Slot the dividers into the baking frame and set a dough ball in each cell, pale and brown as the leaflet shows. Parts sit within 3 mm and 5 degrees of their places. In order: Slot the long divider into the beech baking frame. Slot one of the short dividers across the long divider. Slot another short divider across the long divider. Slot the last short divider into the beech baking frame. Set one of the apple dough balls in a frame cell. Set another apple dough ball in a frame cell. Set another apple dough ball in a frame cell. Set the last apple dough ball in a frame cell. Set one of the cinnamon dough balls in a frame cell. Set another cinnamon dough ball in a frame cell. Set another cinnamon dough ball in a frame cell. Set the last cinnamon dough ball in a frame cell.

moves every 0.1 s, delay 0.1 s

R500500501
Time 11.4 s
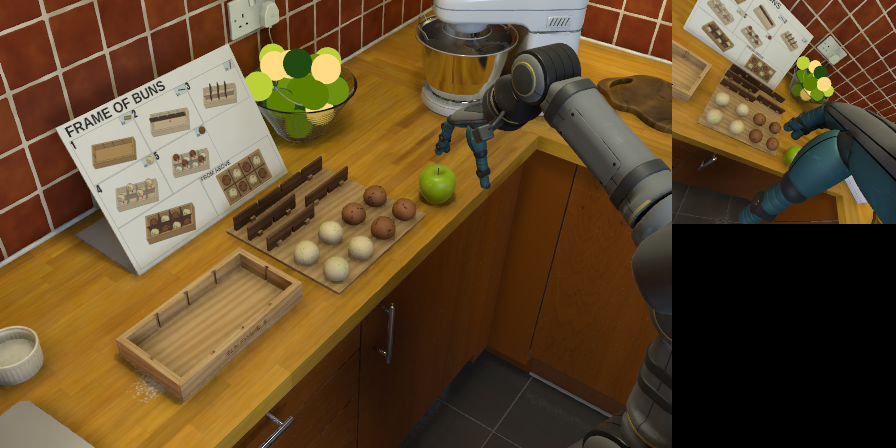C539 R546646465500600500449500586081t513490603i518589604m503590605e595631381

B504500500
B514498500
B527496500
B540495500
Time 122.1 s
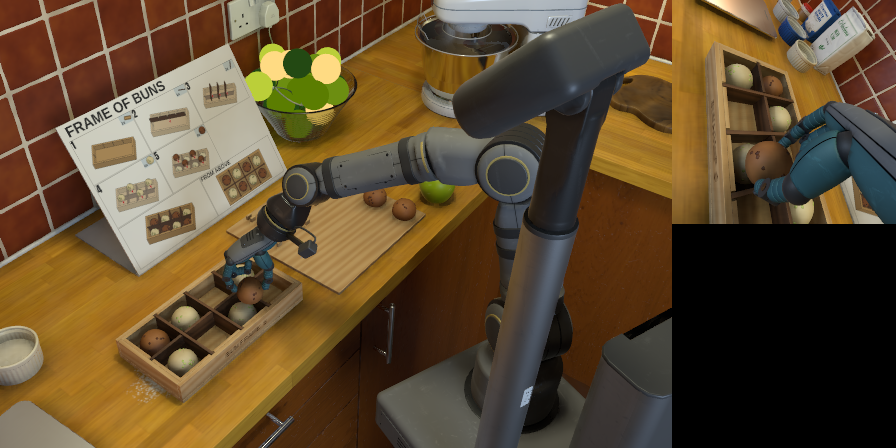C539 R463708464501600500401501488024t513513604i513563605m505537557e559634449

R468510469
R481510481
hold
hold
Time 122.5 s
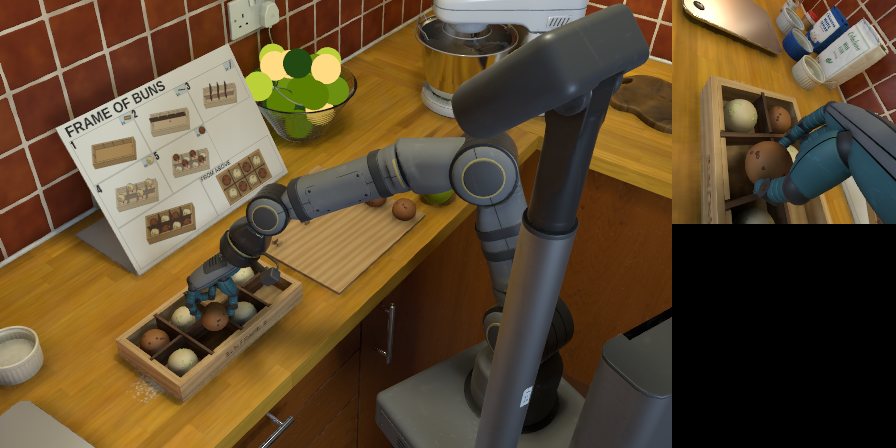C539 R451710453500600500401500488024t513513604i513563605m505537557e550637451

hold
hold
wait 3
R502499502
hold
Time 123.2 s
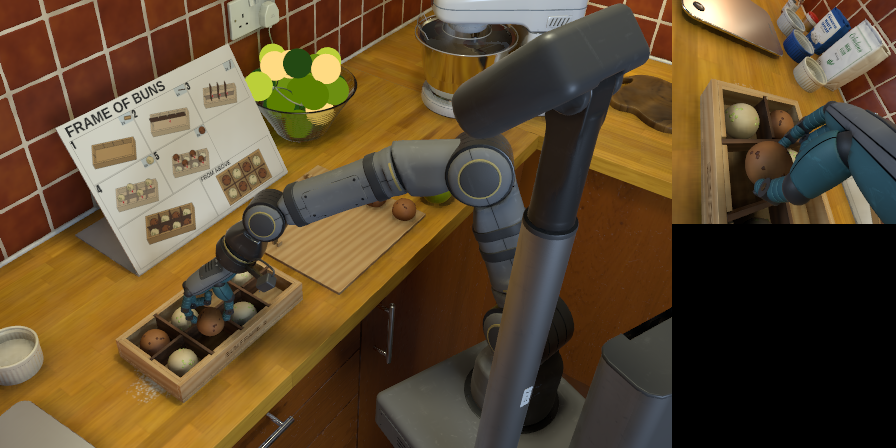C539 R450711452500600500401500488024t513513605i513563605m505537557e549637451

hold
hold
hold
R500507501
R499514501
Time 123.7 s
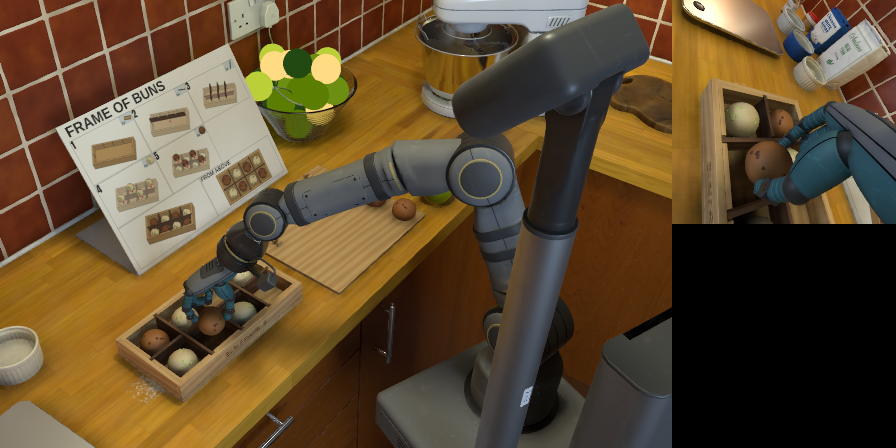C539 R450711452500600500401500488024t513513605i513563605m505537557e550637451

R499522501
R500524501
R501523500
R501518500t501503500i500496500
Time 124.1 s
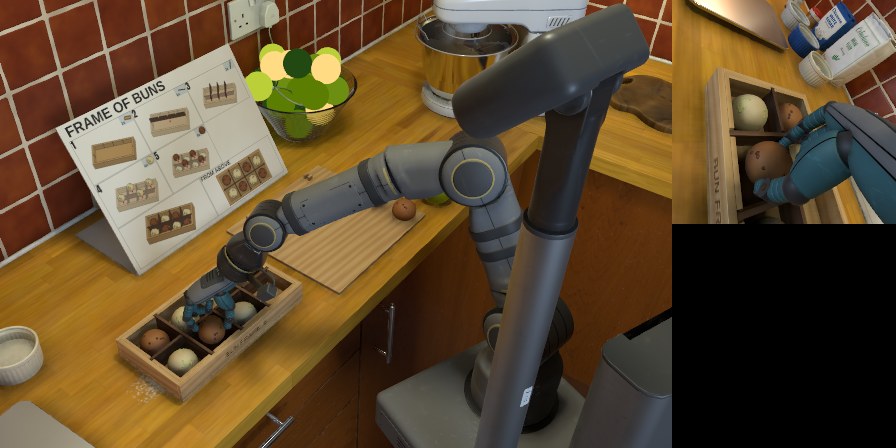C539 R450717452500600500401500488024t513513605i513563605m505537557e548638452

R501512501t500501500i500499500
Rt500499500i500501500
Rt500499500i500502500
Rt500498500i500502500
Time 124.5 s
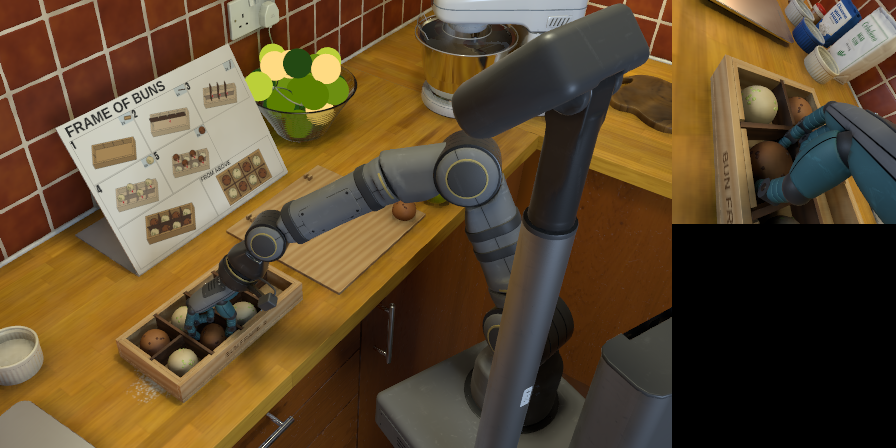C539 R450721452500600500401500488025t513512605i513564605m505537557e546639454

Rt500497500i500502500
Ri500502500
Rt500499500
hold
Ri500501500m500500502
Ri500501500m500500503
Rm500500503
Ri500501500m500500503
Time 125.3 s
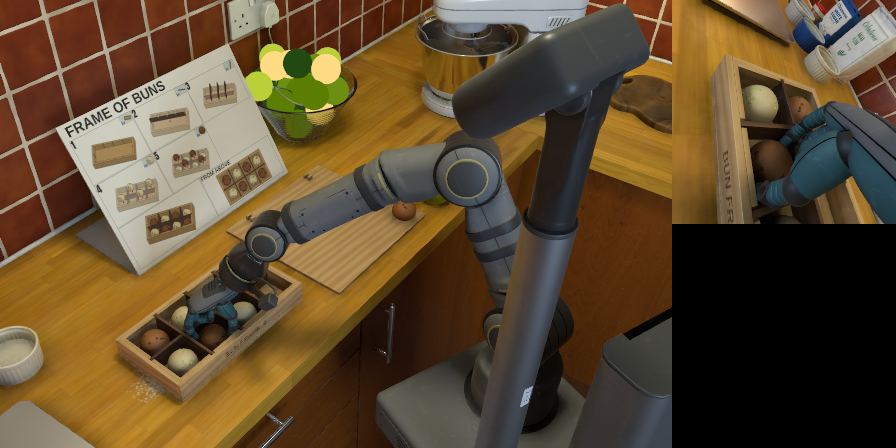C539 R450721452500600500401500488029t513510605i513567605m505536559e546639454

hold
Rm500500502
R500497500t500498500i500503500
R500486500t500495500i500506500
R502473503
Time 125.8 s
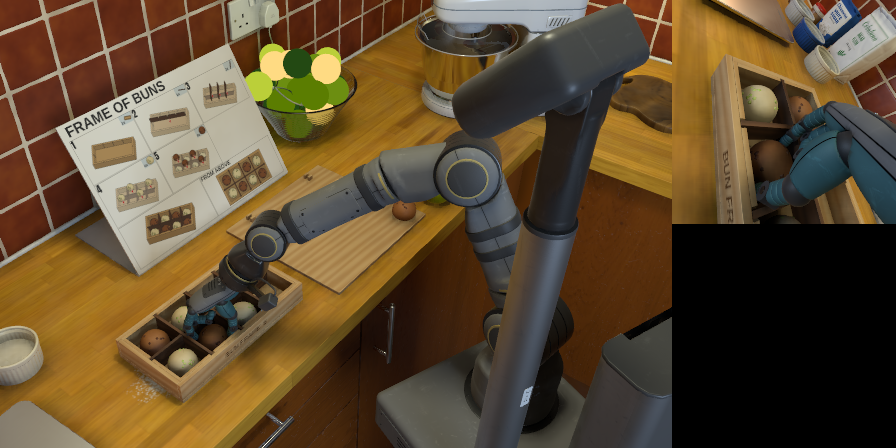C539 R450721452500600500401500488031t513509605i513569605m505536562e546639454

R511464515i500505500
R523463531i500502500
R534473546
R541484555i500499500
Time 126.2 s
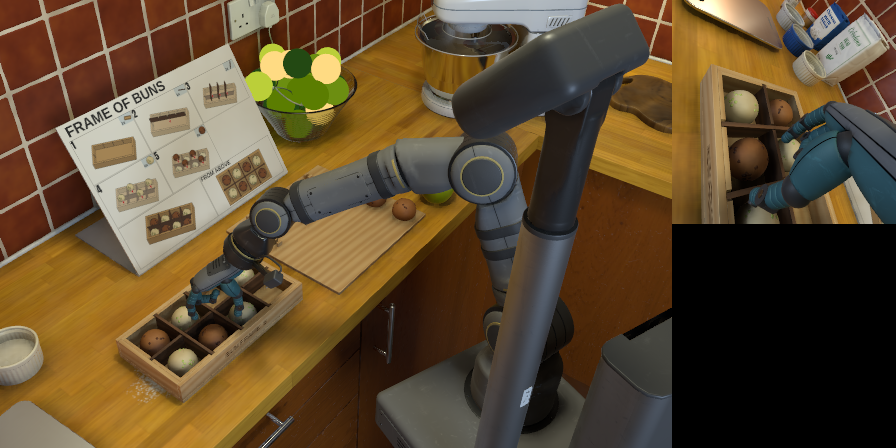C539 R452713455500600500401500488038t513505605i513574605m505536562e551637452

R544493559e528496507
R546497562e525498508
R547499563
R547500563
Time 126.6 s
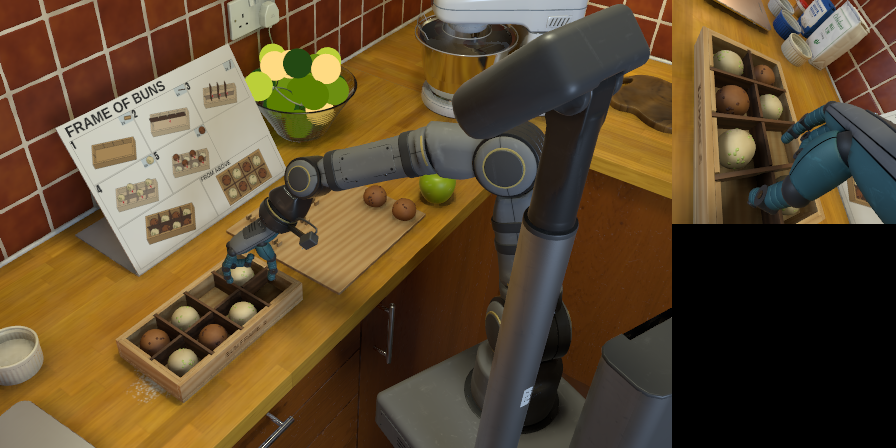C539 R467709475500600500401500488038t513505605i513574605m505536562e560635453

R547500562
R547500563
R547500563
R547500563
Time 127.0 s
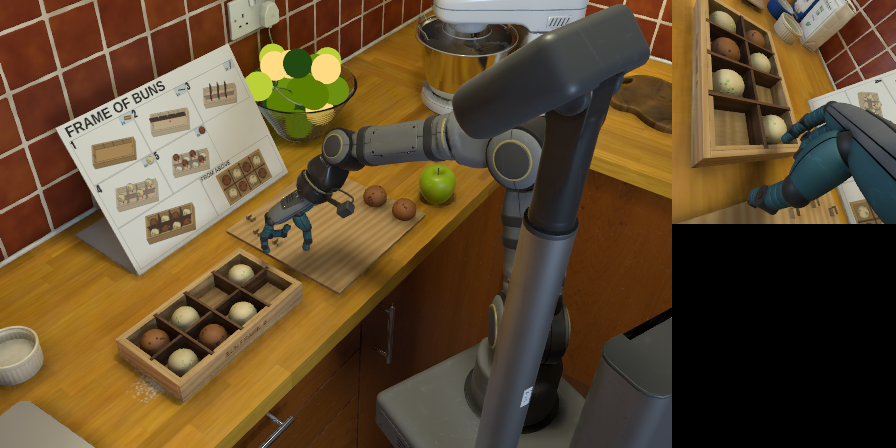C539 R481709494499600500401499488038t513505605i513573605m505536562e566635457

R546500562
R547500562
R547500562
R547500563
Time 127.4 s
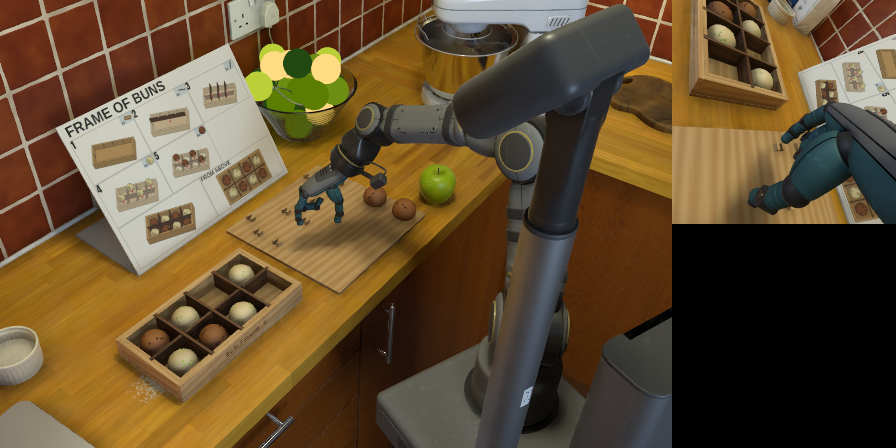C539 R495709513500600500401500488038t513505605i513573605m505536562e570638464

R547500563
R546500563
R546501562
R545503560
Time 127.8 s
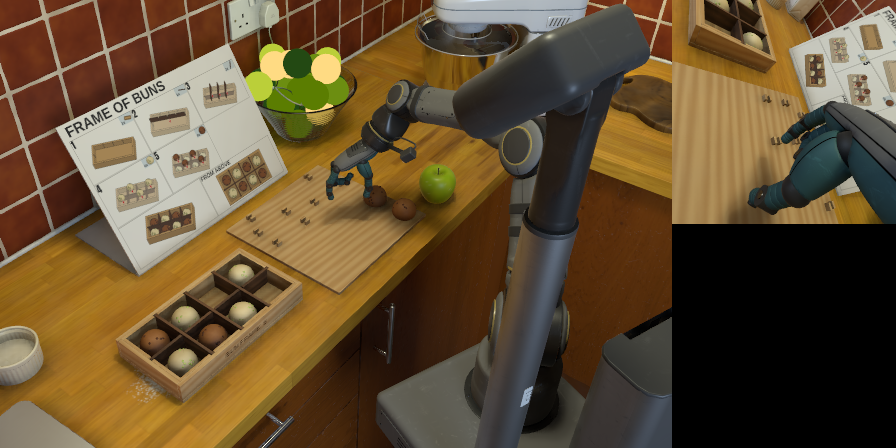C539 R509708533500600500401500487038t513505605i513573605m505536562e574644473

R538508550
R529512538
R517511522
R509507511
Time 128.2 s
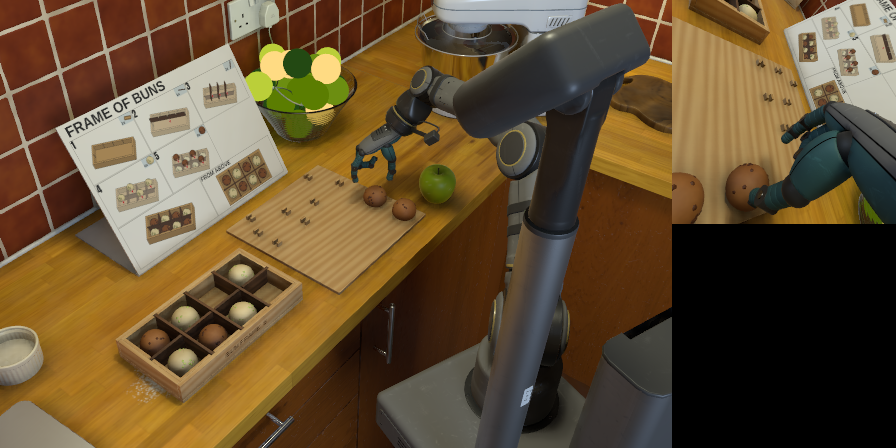C539 R519710547500600499401500488038t513505605i513573605m505536562e576653482

hold
hold
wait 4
R499500500
hold
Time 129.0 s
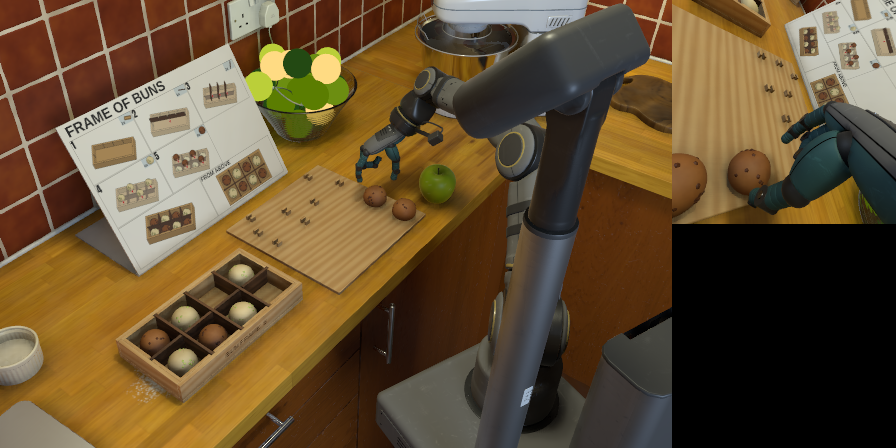C539 R521712550500600500401500488038t513505605i513573605m505536562e576655484

R499500499
hold
hold
R500499500
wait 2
R500510500
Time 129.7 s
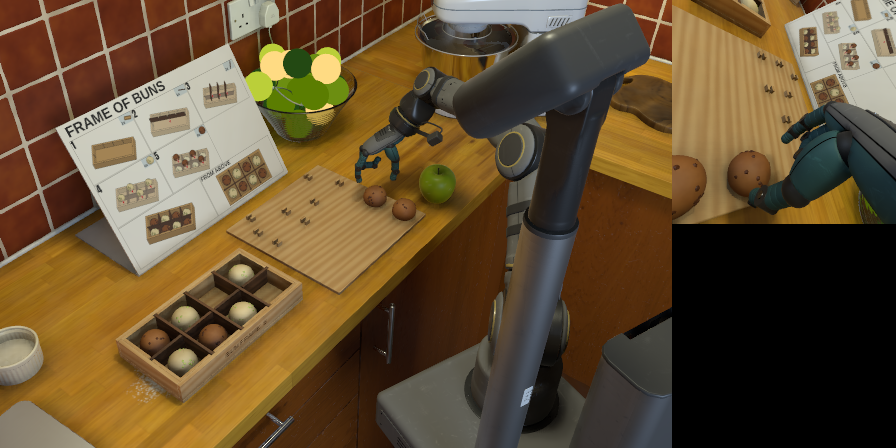C539 R521712549500600500401500488038t513505605i513573605m505536562e576655484

R500519500t500502500i500497500
R500527501t500504500i500495500
R500527501t500504500i500495500
R500521500t500504500i500495500
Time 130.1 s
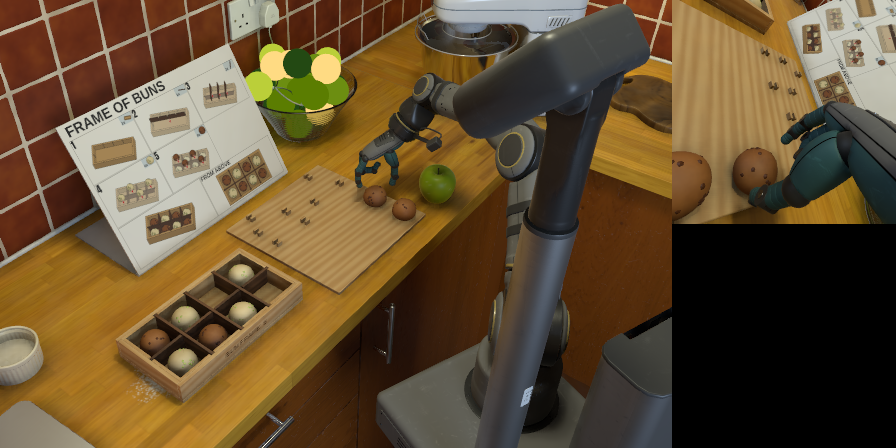C539 R521716549500600500401500488035t513506605i513571605m505536562e577656485

Rt500504500i500495500
Rt500504500i500495500
R500501500t500504500i500495500
Rt500501500i500498500
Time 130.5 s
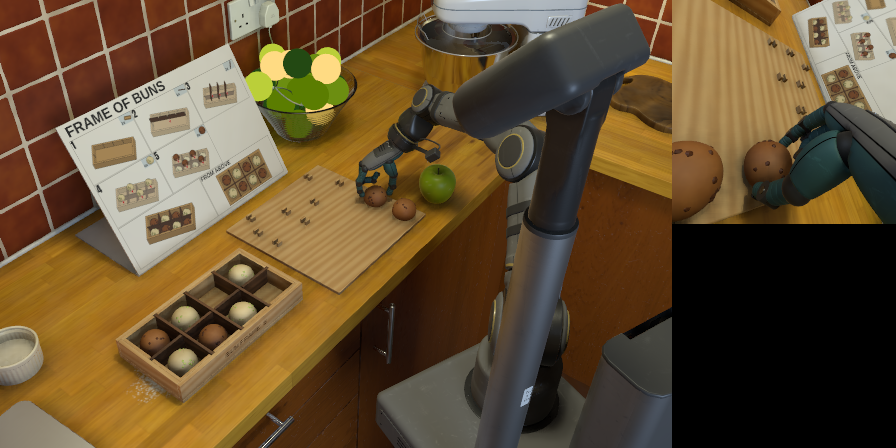C539 R521721549500600500401500488028t513510605i513566605m505536562e577657486

Rt500504500i501496500m500500498
Rm500500497
Rt500505499i500495499
Ri500495499m500500497
R501501501t500505499i500494499
Rt500505500m500500498
hold
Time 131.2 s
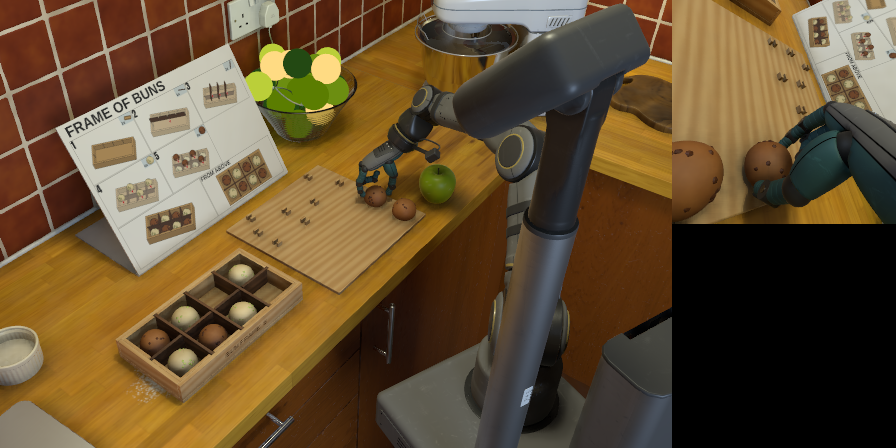C539 R521722549500600500401500488026t513512604i513564605m505537558e577657486

hold
R500500500
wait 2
R500491500
R499480499
R493465493
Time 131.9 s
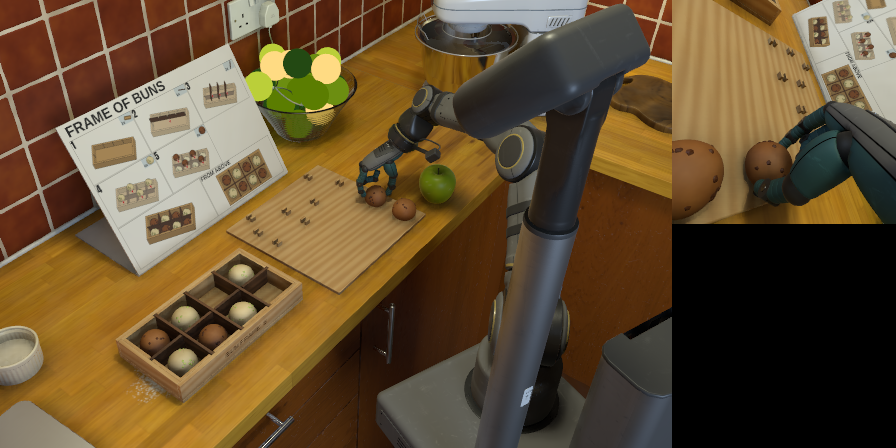C539 R521721550500600500401500488025t513512605i513563605m505536557e577657486

R484457484
R470464471
R459477459t500505500m500500499
R451489451
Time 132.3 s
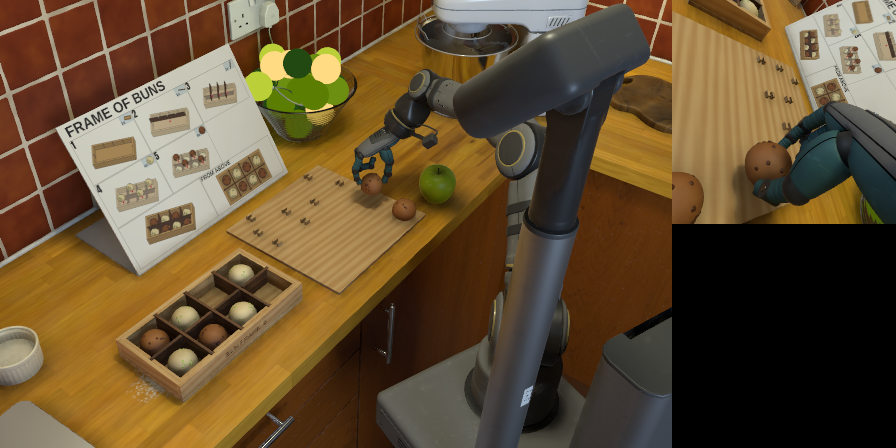C539 R517710546500600500401500488025t513512605i513563605m505536557e575652482

R447496447
R446498446
R446500445
R446500445
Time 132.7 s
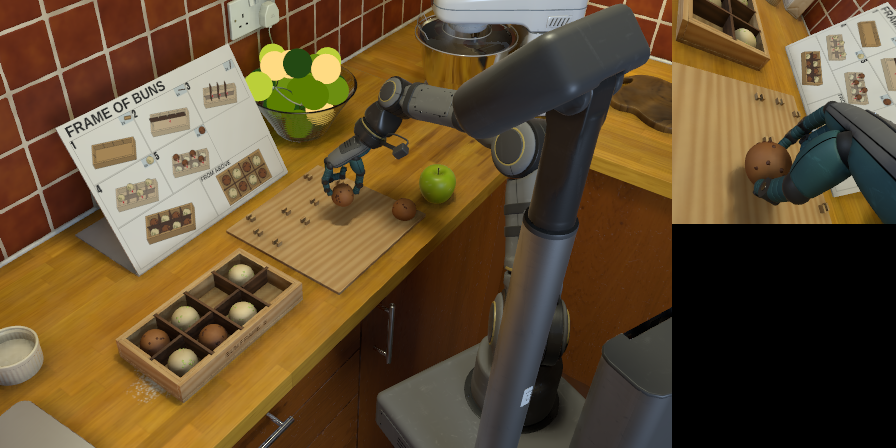C539 R502708530500600500401500488024t513513605i513563605m505536556e571645474

R446500445
R446499445
R446499446
R446499446
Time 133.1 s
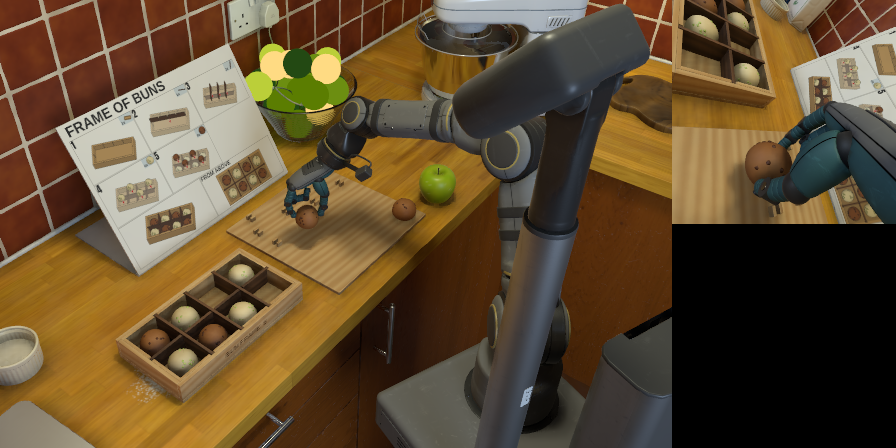C539 R485708513500600500401500488024t513513605i513563605m505536556e566641468

R446499445
R446500445
R446500445t500505499i500495500
R446500446
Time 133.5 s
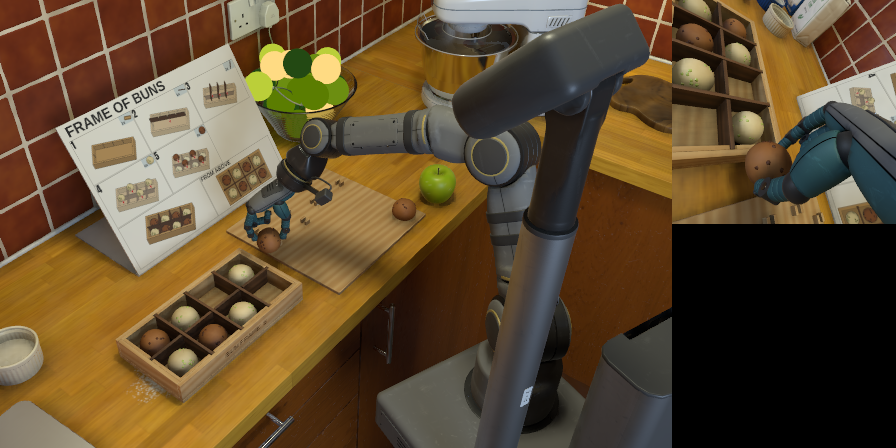C539 R470708499500600500401500488024t513513605i513563605m505536556e559640464

R448501448
R457505457
R468510468
R481509481
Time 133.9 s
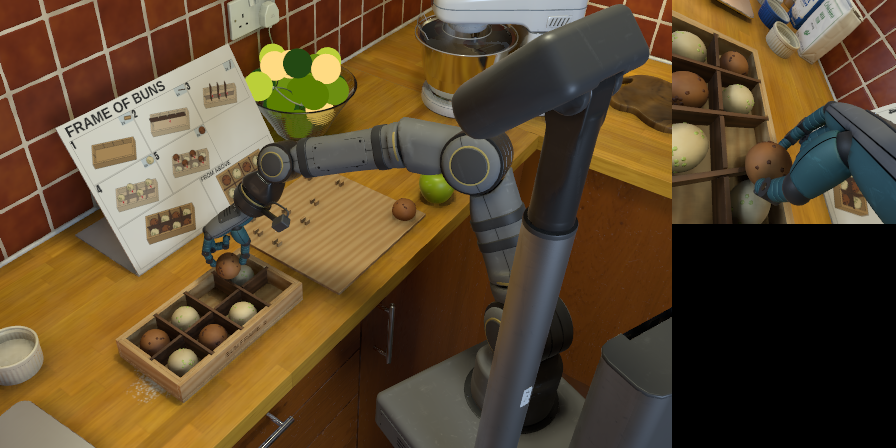C539 R452709481500600500401500488023t513514604i512563605m505536556e550642462

R491506491
hold
hold
hold
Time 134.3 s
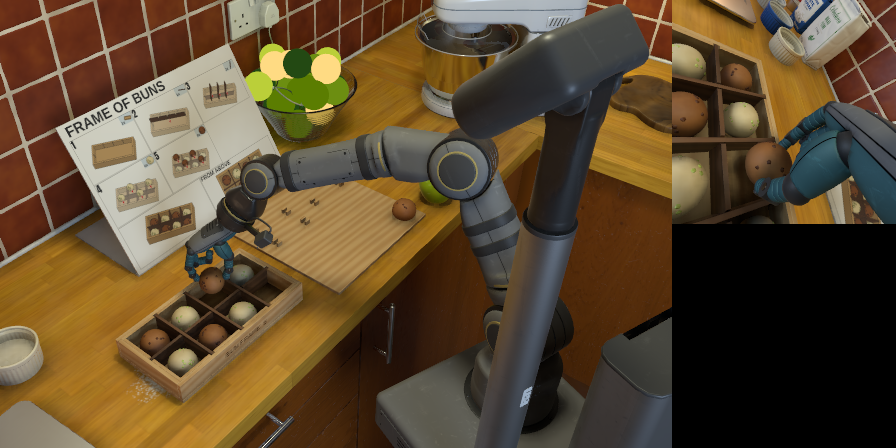C539 R447711476500600500401500488023t513514604i512563605m505536556e546643462

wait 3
R501499501
hold
hold
R501506501
R501514501
R501521501
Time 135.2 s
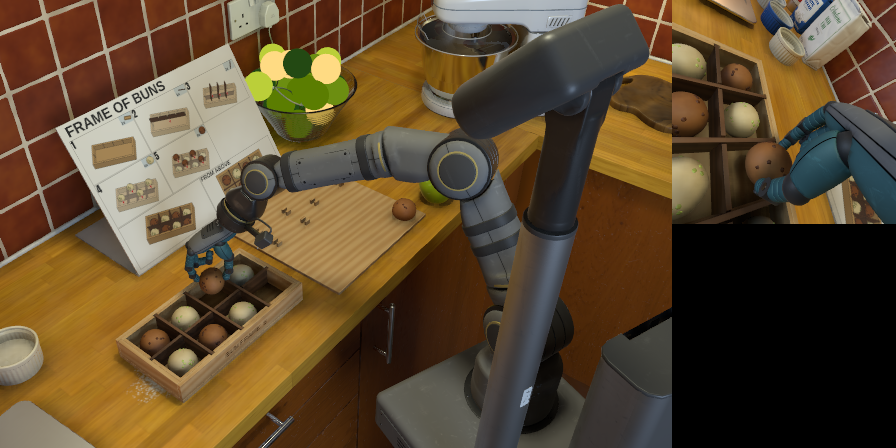C539 R447711476500600500401500488023t513514604i512562605m505536556e546643462

R501524501
R501522501
R501518500t500503500
R500511501t500501500i500499500
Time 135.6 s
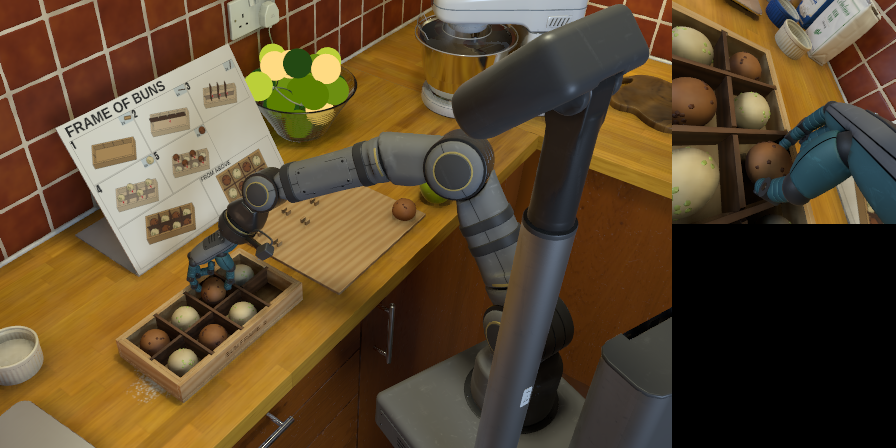C539 R447718476500600500401500488023t513514604i512562605m505536556e545645463

Rt500499500i500501500
Rt500499500i500502500
Rt500498500i500502500
R501500500t500497500i500503500
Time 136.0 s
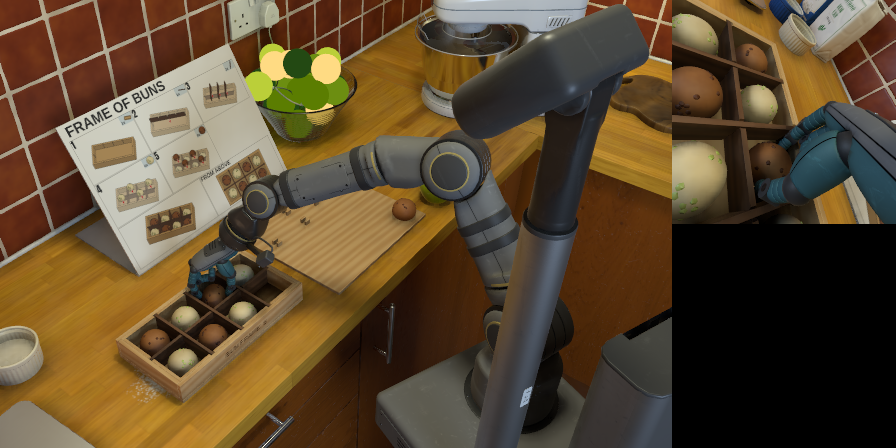C539 R447721476500600500401500488025t513512604i512564606m505536556e544646464

Rt500496500i500504500
Rt500497500i500503500
Rt500499500i500503500m500500502
Rt500501500m500500504
Ri500501500m500500505
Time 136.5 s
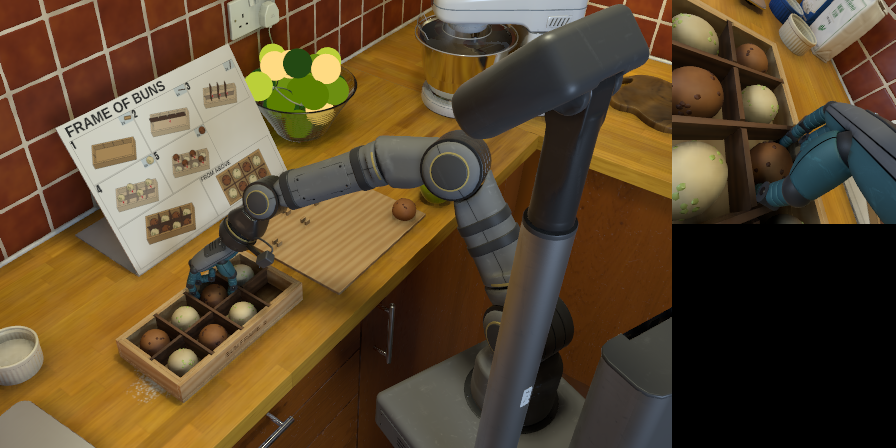C539 R447721476500600500401500488031t512509605i512568606m505536557e544646464

hold
Rt500501500m500500502
Rm500500501
Ri501499500
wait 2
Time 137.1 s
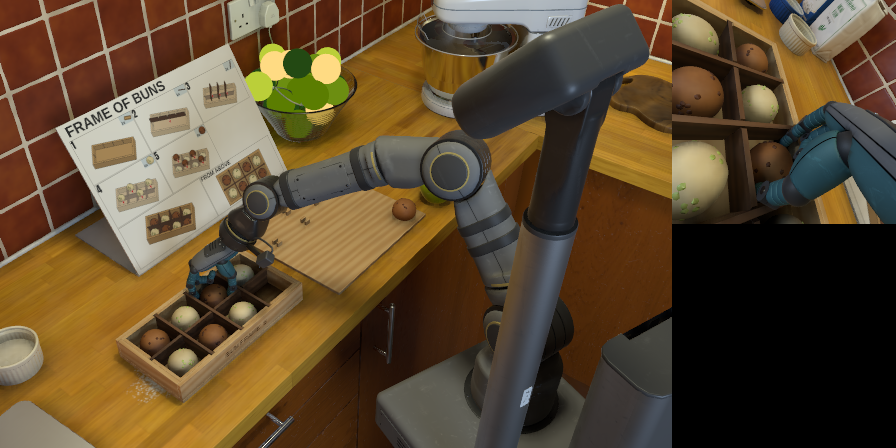C539 R447721476500600500401500488030t513510605i512569606m505536562e544646464

R501486501t500495500i500505500
R503472503
R515463511
R531464522
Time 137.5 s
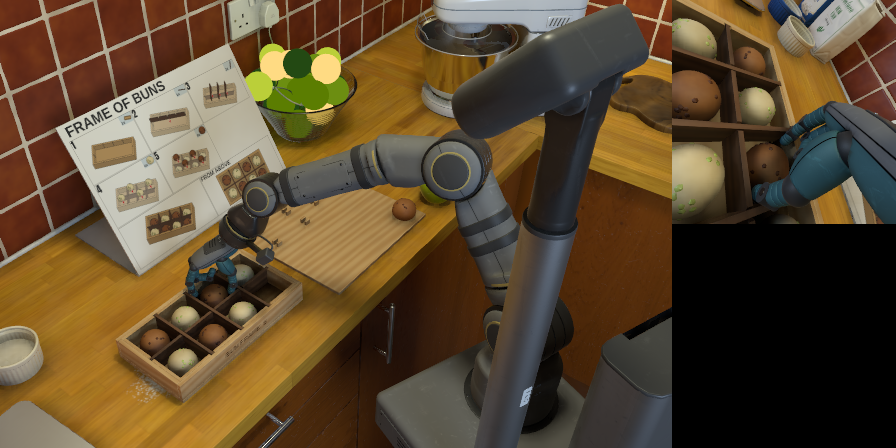C539 R447718476500600500401500488034t513507605i513572606m505536562e545645463

R546474532
R556485539
R561493543
R563498544
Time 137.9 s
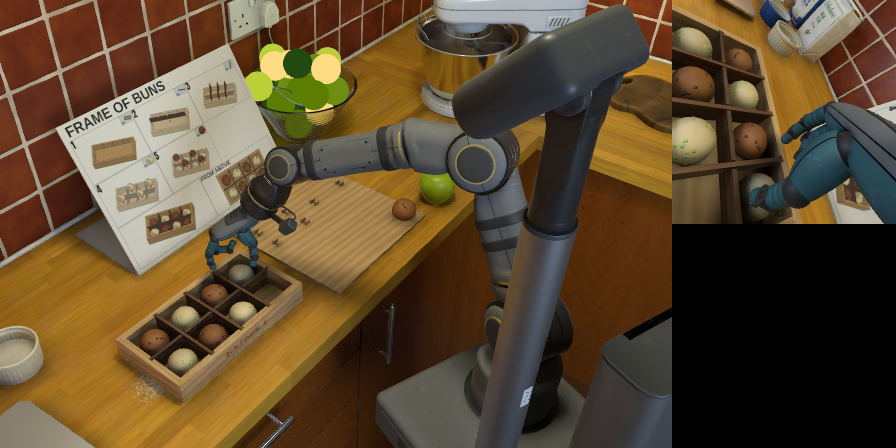C539 R458709484499600500401499488037t512505605i513573606m505536562e554640462

R564499545
R564500545
R563500545
R563500545e525499503
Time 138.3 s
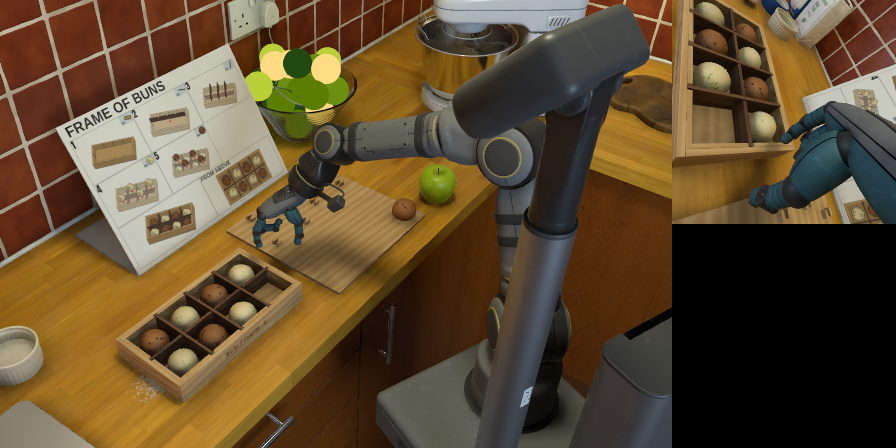C539 R478709497499600500401499488037t512505605i513573606m505536562e564637461

R563500544
R564500544
R564500544
R563499545
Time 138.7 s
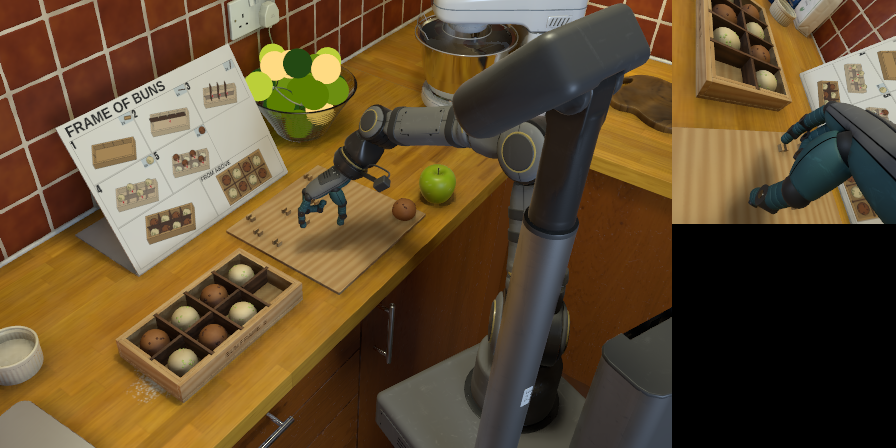C539 R497709511499600500401499488037t512505605i513573606m505536562e572637462

R563499545
R563500545
R563501544
R561503542
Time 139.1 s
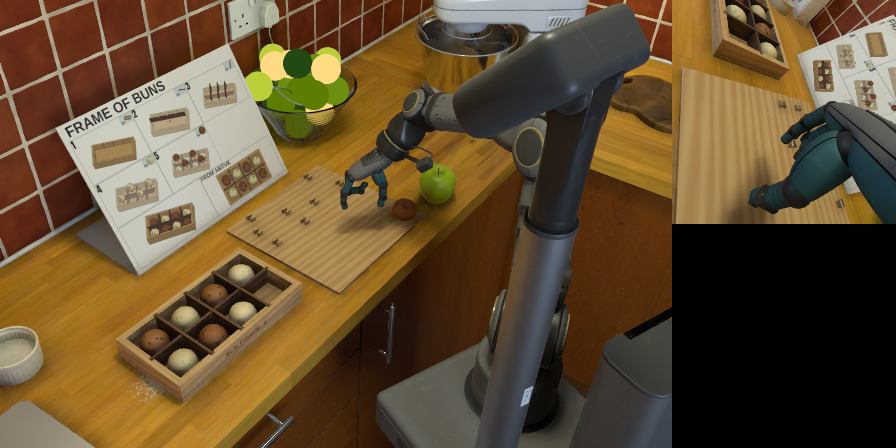C539 R516709525499600500401499488037t512505605i513573606m505536562e578639466

R551507535
R539512527
R523511516
R512507509
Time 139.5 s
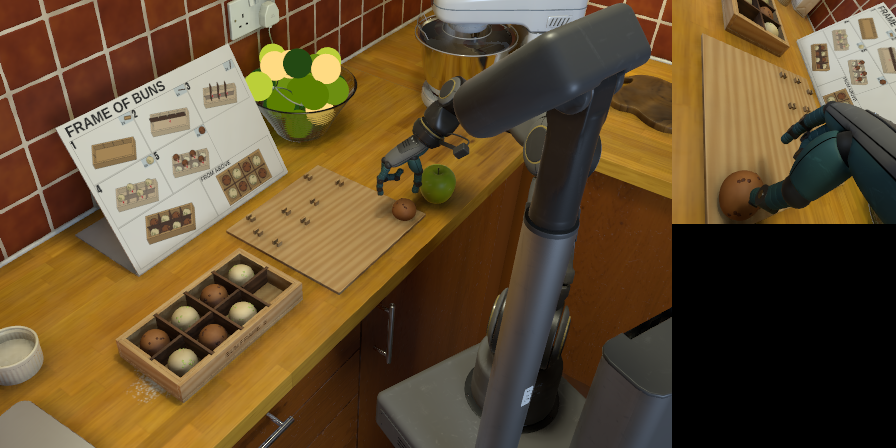C539 R532710536500600500401500488037t512505605i513573606m505536562e583644471

hold
hold
hold
hold
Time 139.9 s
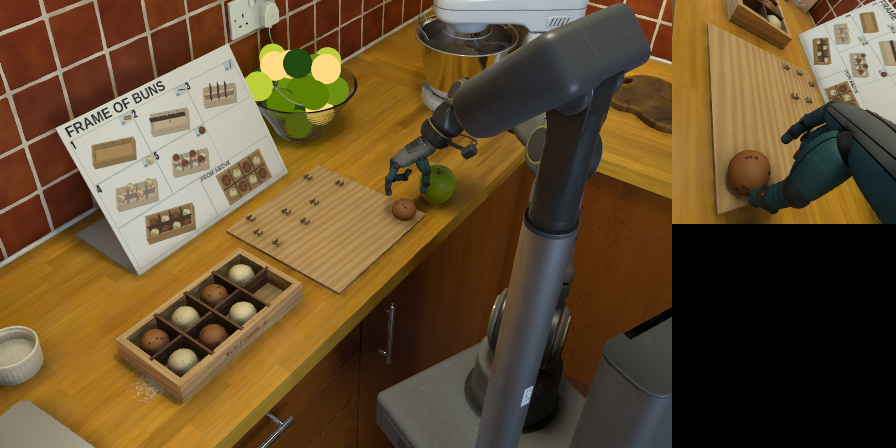C539 R535712539500600500401500488037t512505605i513573606m505536562e584645473

hold
hold
R499500499
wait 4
R499509501
R499519501t500503500i500498500
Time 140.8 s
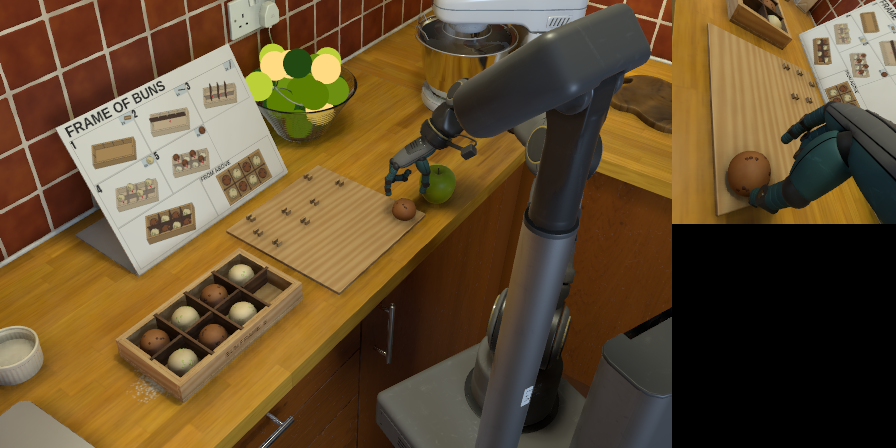C539 R535712538500600500401500488037t512505605i513573606m505536562e584645473

R499527501t500505500i500496500
R500528500t500505500
R500520500t500504500i500496500
Rt500504500i500496500
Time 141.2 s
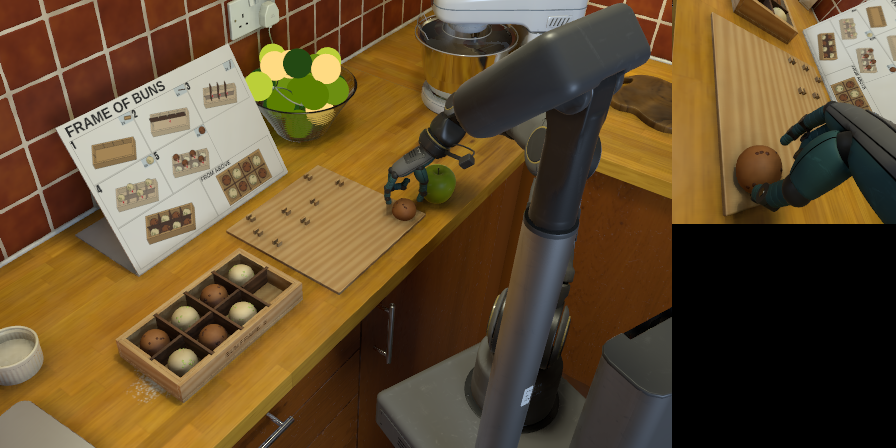C539 R535719539500600500401500488032t512509605i513570606m505536562e584647475

Rt500504500i500496500
Rt500504500i500495500
Rt500499500i500499500
Rt500503500i500496500
R500499500t500504499i500496499m500500498
R500491500t501506499i501495499m500500497
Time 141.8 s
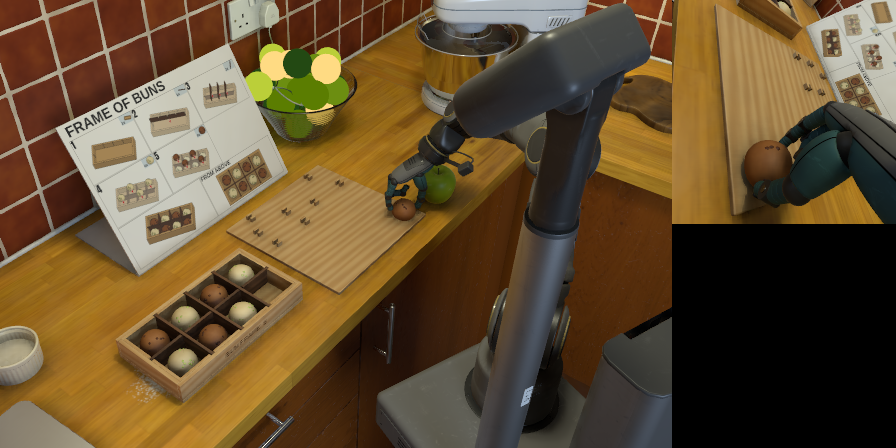C539 R535721538500600500401500488027t512511605i513566606m505536562e585648476

R499481499i501495499
R494467495m500500497
R486459488t500505500i500495500
R473464475
